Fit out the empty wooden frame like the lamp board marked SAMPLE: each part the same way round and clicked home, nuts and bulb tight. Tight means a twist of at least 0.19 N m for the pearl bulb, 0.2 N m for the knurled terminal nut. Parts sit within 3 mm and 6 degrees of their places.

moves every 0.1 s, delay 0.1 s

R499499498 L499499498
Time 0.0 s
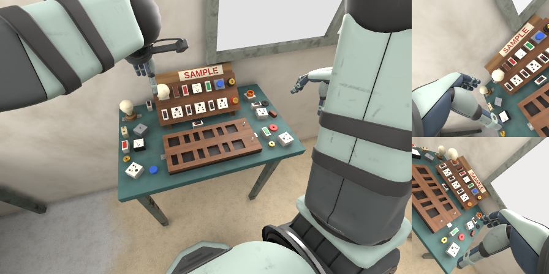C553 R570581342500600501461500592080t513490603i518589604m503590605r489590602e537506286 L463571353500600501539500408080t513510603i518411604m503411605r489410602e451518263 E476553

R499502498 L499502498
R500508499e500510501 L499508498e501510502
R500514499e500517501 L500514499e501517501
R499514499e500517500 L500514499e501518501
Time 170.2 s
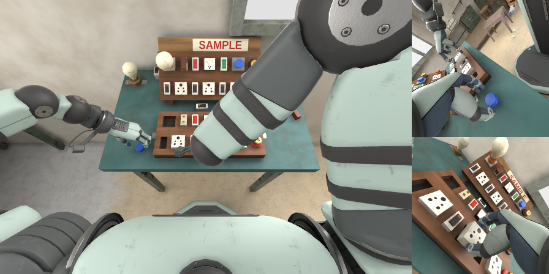C563 R503626311502600500500500600038t513514604i520565605m505565605r492535547e528516282 L443632312500600501400500501043t512489605i520433605m505433605r492466556e378559266 E500563

R502500499
hold
hold
R500502499500501501500
R500505499499502501500e501508509
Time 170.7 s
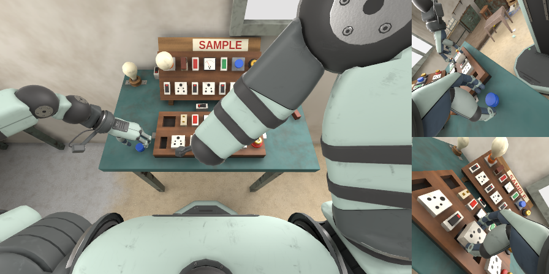C563 R503626311502600500501500600038t513514604i520565605m505565605r492535547e528517283 L443632312500600501400500501043t512489605i520433605m505433605r492466556e378559266 E500563

R500506500e503510513
R501505500e503510511
R501504499e503508509
R501502498e503507508
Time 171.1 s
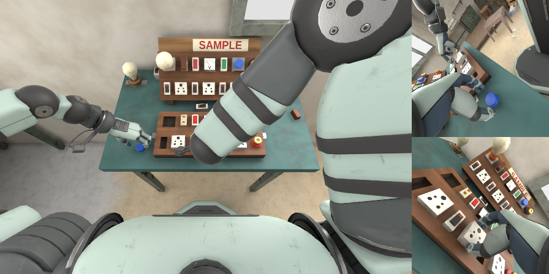C563 R503628312501600499502501600038t513514604i520565605m505565605r492535547e529520286 L443633312500600501400500501043t512489605i520433605m505433605r492466556e378559266 E500563

Re502505505
hold
hold
hold
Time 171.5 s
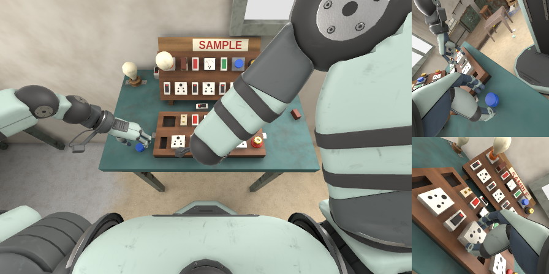C563 R503629312501600500502500600038t513514604i520565605m505565605r492535547e530521288 L443632312500600501400500501043t512489605i520433605m505433605r492466556e378559266 E500563

R501503498500505501500t502535488i498481495m499483494r500501500e497507505
R501505498501510501500t503540484i498479494m499480493e494513509
R501506497500510500500i498478494e494515510
R502508497499507500500t506540484m500479493e496514509
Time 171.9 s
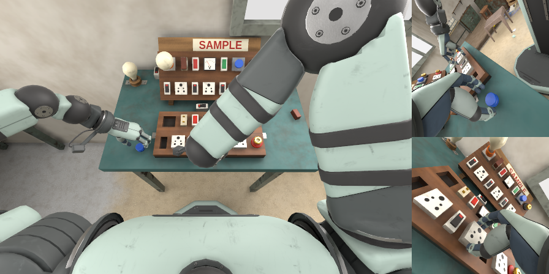C563 R503629312500600501510499599037t510515604i520564605m505565605r492536547e529523290 L443632312500600501400500501043t512489605i520433605m505433605r492466556e378559266 E500563

R503508497499504500500e498512509
R503507498e499511508
R502506497e499509506
R502508497
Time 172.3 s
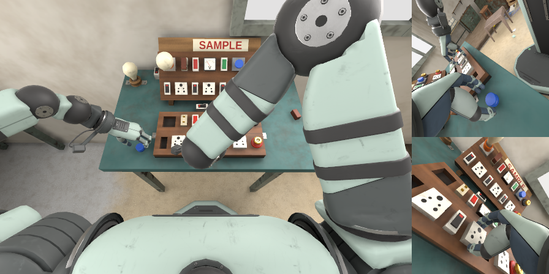C563 R503631312500600501515499599037t509515604i521564605m507566605r492536547e529528294 L443633312500600501400500501043t512489605i520433605m505433605r492466556e378559266 E500563

R502510497
R502512497
R502513496
R503514496498500499500
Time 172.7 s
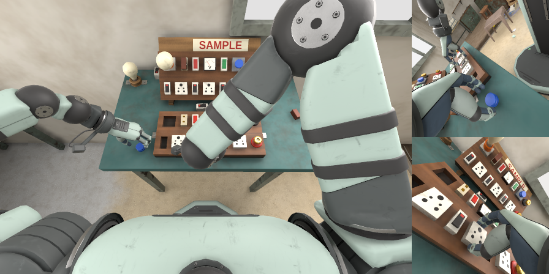C563 R502632312500600501515499599037t509516604i521564605m507566605r492536547e529529294 L443633312500600501400500501043t512489605i520433605m505433605r492466556e378559267 E500563

hold
hold
R502508497499496500500t506531490i498484497m498484496 L502502500t500498500i500502500m500502500
R501504497499492499500t502511498i499495499m499494499 L502505500t500495500i500505500m500505500
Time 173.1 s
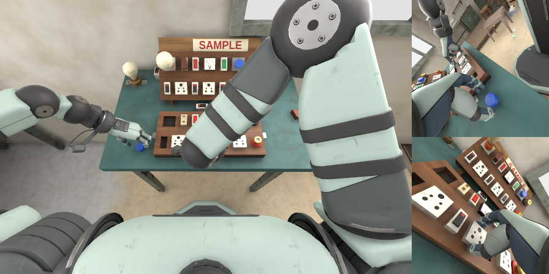C563 R503632312500600501513499599037t510515604i521564605m506566605r492536547e530529295 L443633312500600501400500501043t512489605i520433605m505433605r492466556e379559267 E500563

R501501498499490499500t499500500i500501500m501500500 L501508500i500505500
R501498498500490500500t498500500m501501500 L501509500t500495500i500505500m500505500
R500497498500494500500t498500500 L501507499t500496500i500505500m500505500
Rt498500500i500499500m500501500 L501505498t500496500i500505500m500505500
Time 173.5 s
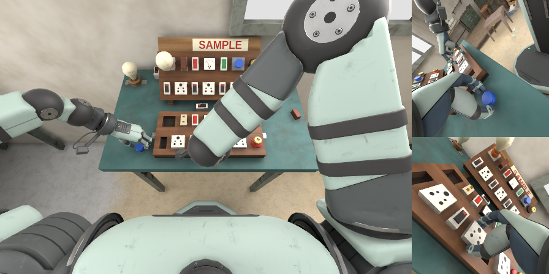C563 R503632311501600500501500600042t510513604i521567605m507568605r492536547e532527294 L443636312500600501400500501032t512484605i520439605m505438605r492466556e379560267 E500563

Rt499498500i500501500m500503500 Lt500496500i500505500m500505500
Rt501493500i500505500m500507500r500499502 Lt500495500i500506500m500505500
R501499499t502493500i500507500m499507500r500498505 Lt500500499i500501500m500505500
Rt503495500i499506500m499504500r500498506 Lm500503500
